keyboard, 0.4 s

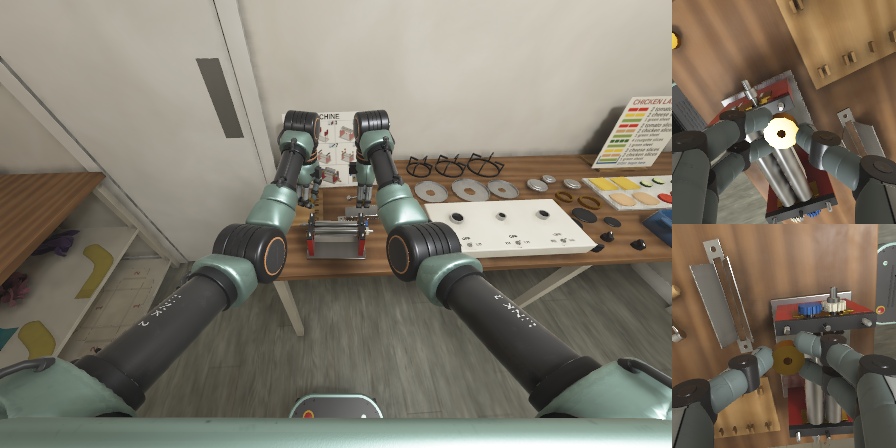R 83 494 524, 1 100 -1, -6 0 -100, 15, tips 0 -16 145, 12 15 146, -12 18 147. L -79 494 524, 0 100 0, 46 0 89, 14, tips 0 16 145, 12 -17 146, -12 -14 146. Base. Head 0 49. Camera 671, 0 76 65, 100 0 0

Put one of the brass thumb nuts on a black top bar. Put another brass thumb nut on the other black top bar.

R> d1 f7 s1 x15 L> d1 f7 s1 x14
